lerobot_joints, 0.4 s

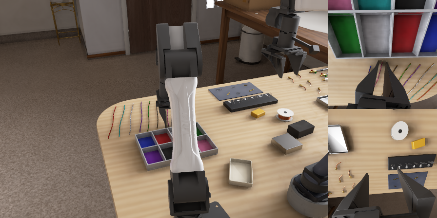R joints 0 27 73 82 87 -3, 397 -295 117, -4 5 -100, -4 100 6, 75. L joints 19 36 81 61 91 1, 424 175 12, 4 1 -100, 32 95 2, 18. Camera -296 510 564, 78 -34 -52, -41 -91 -1
{"right_j1.pos": -0.4, "right_j2.pos": 26.6, "right_j3.pos": 72.9, "right_j4.pos": 82.5, "right_j5.pos": 86.9, "right_j6.pos": -2.9, "right_grip.pos": 100, "left_j1.pos": 19.4, "left_j2.pos": 36.1, "left_j3.pos": 81.5, "left_j4.pos": 60.5, "left_j5.pos": 91.3, "left_j6.pos": 1.0, "left_grip.pos": 23}

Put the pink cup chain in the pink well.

{"right_j1.pos": -0.4, "right_j2.pos": 26.6, "right_j3.pos": 72.9, "right_j4.pos": 82.5, "right_j5.pos": 86.9, "right_j6.pos": -2.9, "right_grip.pos": 100, "left_j1.pos": 19.6, "left_j2.pos": 35.9, "left_j3.pos": 81.8, "left_j4.pos": 60.1, "left_j5.pos": 90.1, "left_j6.pos": 1.0, "left_grip.pos": 0}
